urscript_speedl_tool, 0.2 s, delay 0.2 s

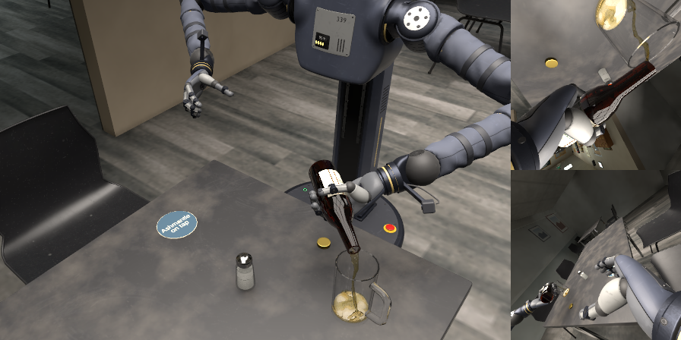R -127 585 1111, 64 18 -74, -76 0 -65, 88, tips 15 -5 124, 21 98 126, 4 98 125, -12 98 122, -28 97 106. L 110 608 721, -92 -34 -18, 34 -94 1, 15, tips 18 -27 121, 20 -62 123, 4 -53 125, -12 -58 120, -28 -74 109. Camera 787, -2 59 80, 100 3 0

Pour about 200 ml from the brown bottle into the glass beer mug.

speedl(in_tool([0.000, 0.000, 0.000, 0.00, 0.00, 0.00]), a=5) # right
rq_move(21) # right
set_thumb([0.000, 0.000, 0.000]) # right
set_index([0.000, 0.000, 0.000]) # right
set_middle([0.000, 0.000, 0.000]) # right
set_ring([0.000, 0.000, 0.000]) # right
set_little([0.000, 0.000, 0.000]) # right
speedl(in_tool([-0.001, 0.007, 0.005, -0.01, 0.01, -0.03]), a=5) # left
rq_move(253) # left
set_thumb([0.000, 0.000, 0.000]) # left
set_index([0.000, 0.000, 0.000]) # left
set_middle([0.000, 0.000, 0.000]) # left
set_ring([0.000, 0.000, 0.000]) # left
set_little([0.000, 0.000, 0.000]) # left
